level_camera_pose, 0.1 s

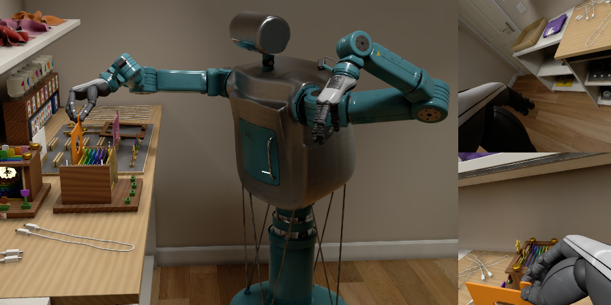R -413 411 1652, -4 66 -75, -100 -6 0, 0, tips 15 39 124, 24 52 125, 6 52 125. L 239 392 1434, 0 100 0, 52 0 85, 96, tips 15 12 123, 21 -106 124, 4 -106 125. Base. Camera 638, 0 30 96, 100 -1 0
R397603663496566425400494500000t500500500i500500500m500500500 L560598608500600500552500585096t500500500i500500500m500500500 B500500500

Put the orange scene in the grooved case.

R397610663496566425400494500000t501514495i499494498m499494496
